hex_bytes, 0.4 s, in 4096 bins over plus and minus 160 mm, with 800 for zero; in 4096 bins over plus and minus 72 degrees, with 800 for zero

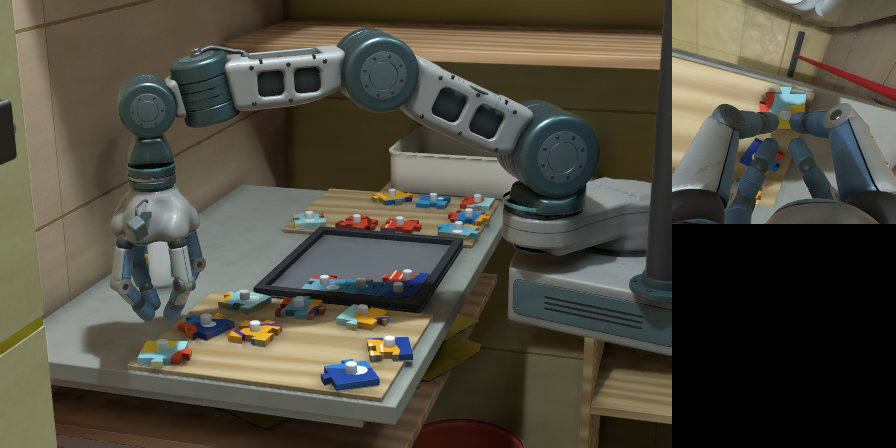R -234 531 1351, 1 100 1, -67 0 74, 23, tips 0 -21 157, 21 0 157, 0 21 157, -21 0 157. Base. Camera 614, 0 30 95, 100 2 0

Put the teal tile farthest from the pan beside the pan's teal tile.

81B7F980A8057FE80EDB1800800800800800800800800800800800800800800800
